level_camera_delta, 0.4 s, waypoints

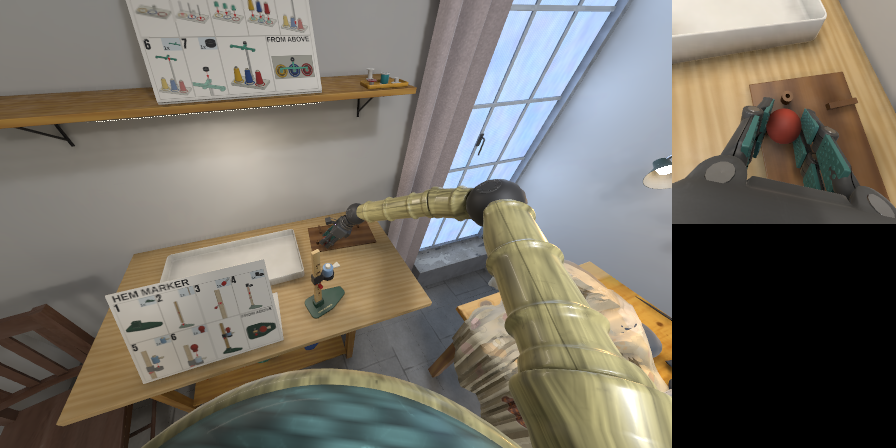R -43 773 734, -55 82 15, 26 0 96, 38. Camera 817, 0 67 74, 100 0 0

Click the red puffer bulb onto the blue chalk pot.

R501484498500500500462
